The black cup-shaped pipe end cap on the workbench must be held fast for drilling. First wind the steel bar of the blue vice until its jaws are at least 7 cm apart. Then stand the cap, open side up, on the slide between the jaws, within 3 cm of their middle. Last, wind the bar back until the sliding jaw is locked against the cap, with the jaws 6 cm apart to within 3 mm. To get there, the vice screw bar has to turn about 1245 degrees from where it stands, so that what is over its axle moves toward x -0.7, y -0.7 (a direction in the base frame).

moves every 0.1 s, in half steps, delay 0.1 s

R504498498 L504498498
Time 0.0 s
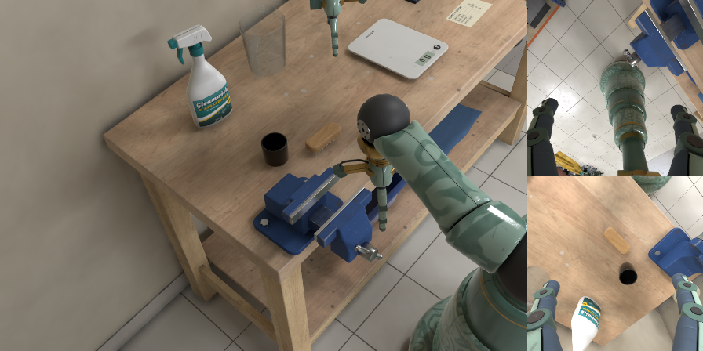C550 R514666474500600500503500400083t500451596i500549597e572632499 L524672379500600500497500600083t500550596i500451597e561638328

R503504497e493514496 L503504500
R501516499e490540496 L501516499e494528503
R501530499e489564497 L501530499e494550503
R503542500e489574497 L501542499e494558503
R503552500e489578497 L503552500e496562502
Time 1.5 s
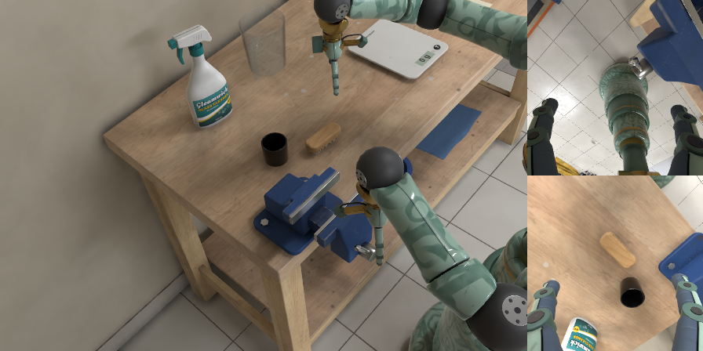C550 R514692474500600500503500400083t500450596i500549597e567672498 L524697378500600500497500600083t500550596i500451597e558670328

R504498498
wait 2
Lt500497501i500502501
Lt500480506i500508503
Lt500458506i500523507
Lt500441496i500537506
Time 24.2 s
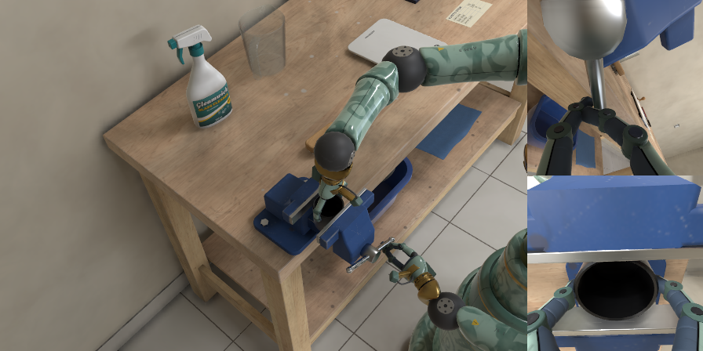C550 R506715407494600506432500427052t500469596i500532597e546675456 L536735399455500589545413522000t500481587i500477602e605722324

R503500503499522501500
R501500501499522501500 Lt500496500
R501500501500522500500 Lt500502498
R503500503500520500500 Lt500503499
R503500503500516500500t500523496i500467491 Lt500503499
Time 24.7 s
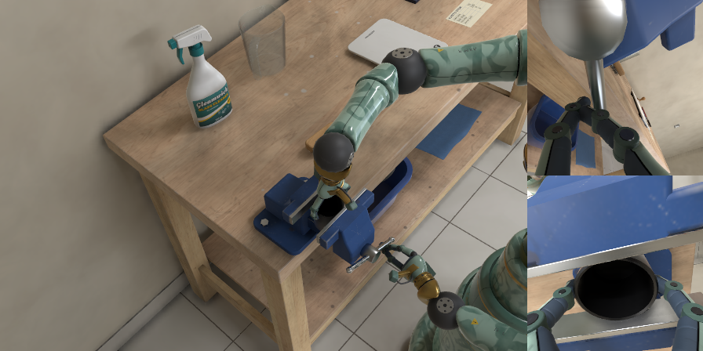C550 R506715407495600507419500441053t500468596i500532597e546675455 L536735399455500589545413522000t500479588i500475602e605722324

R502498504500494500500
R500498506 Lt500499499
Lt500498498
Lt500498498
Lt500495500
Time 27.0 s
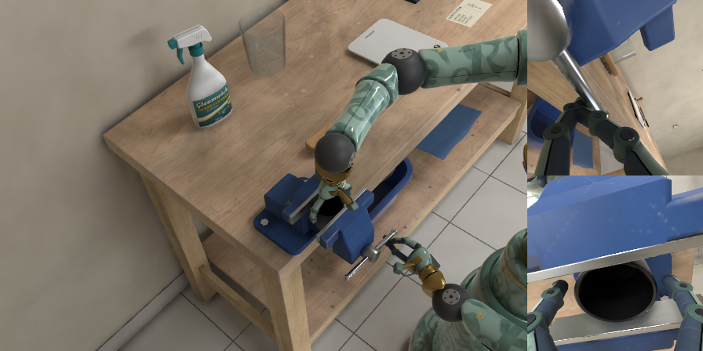C550 R507714406495600507420500440073t500458596i500541597e546675455 L537731401455500589545413522000t500477587i500473602e604720322

Lt500504500
R501494501 L500500500i500509499
R500476503 L498514493t500501501
R500454506 L500526483
R504434507 L522524465t500500501i500506500
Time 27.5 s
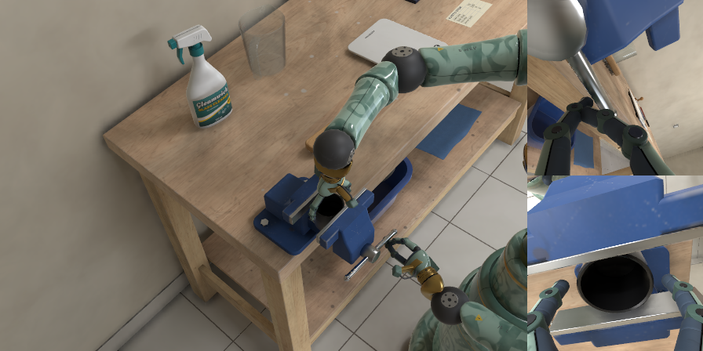C550 R507711407495600507420500440072t500458596i500541597e546674455 L537733400455500589545413522000t500481587i500477602e605721322

R513426512 L544514451
R533438532e505464538 L555506445
R547458550e513456565 L554502446
R547474550e516464562 L546502458
R536482537e511480544 L533500471t500500499
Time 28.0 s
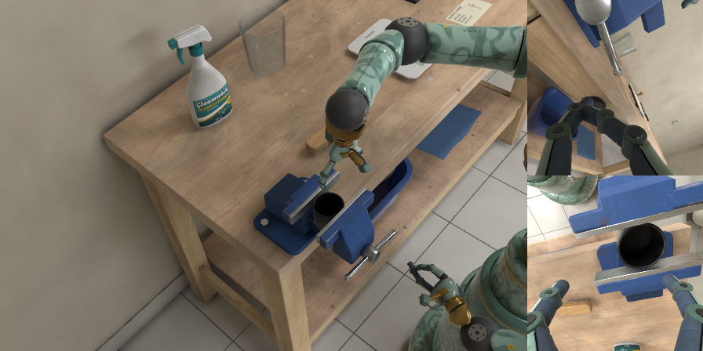C550 R514696414494600507420500440072t500458596i500541597e547664463 L549736386455500589545414523000t500481588i500477602e619718318

R519490518 L517500485
hold
hold
L501498501
hold
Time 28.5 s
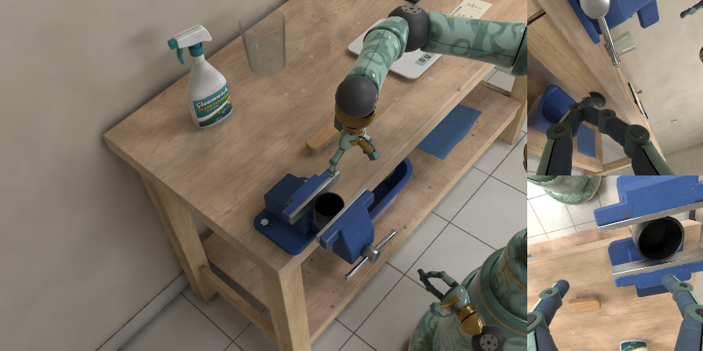C550 R517695417495600507420500440072t500458596i500541597e549662469 L551736383455500589545413522000t500482588i500478602e623716316

Lt500498499
hold
Li500506500
hold
R503498503
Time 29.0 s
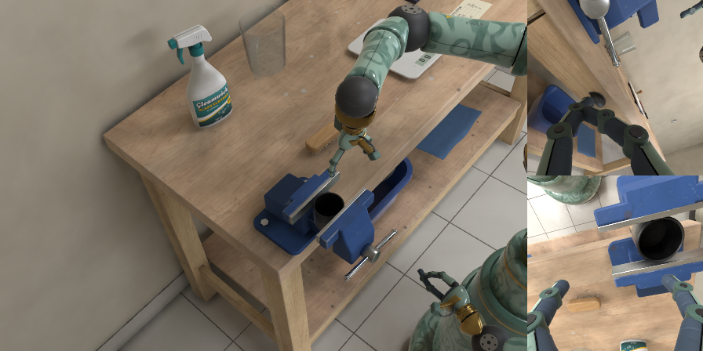C550 R517695417495600507420500440072t500458596i500541597e549662469 L551736383455500589545413522000t500482588i500478602e623716316

Li500506499
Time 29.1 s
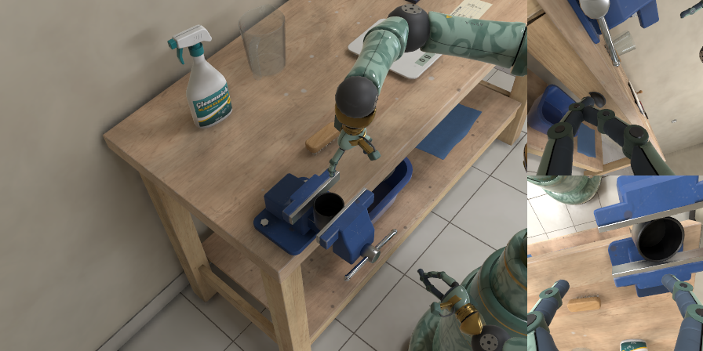C550 R517695417495600507420500440072t500458596i500541597e549662469 L551736383455500589545413522000t500482588i500478602e623716316

Lt500499499
hold
hold
Lt500498498
Lt500498499
hold
hold
Lt500499499
hold
hold
hold
hold
hold
Lt500498498i500506500
hold
Lt500499499
hold
Lt500498498
Lt500498498
hold
hold
Lt500498499
hold
hold
hold
hold
hold
Lt500498498
Lt500499499
hold
Lt500498498
hold
Lt500499499
Lt500499499
Lt500498498
hold
hold
hold
Lt500499499
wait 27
Lt500498499
hold
hold
hold
hold
hold
Lt500498498
hold
hold
hold
Lt500498498
hold
hold
hold
hold
hold
hold
hold
hold
Lt500499499
hold
hold
hold
hold
hold
hold
hold
hold
hold
hold
hold
Lt500498498
hold
hold
hold
hold
hold
hold
hold
hold
hold
hold
hold
hold
Li500506500
hold
hold
hold
hold
hold
hold
hold
hold
hold
hold
hold
hold
Lt500498499
hold
hold
hold
hold
hold
hold
Lt500498498i500506499
hold
hold
Lt500498498
Lt500499499
hold
Lt500498499
Lt500497498
hold
Lt500498498
hold
hold
Lt500499499
done
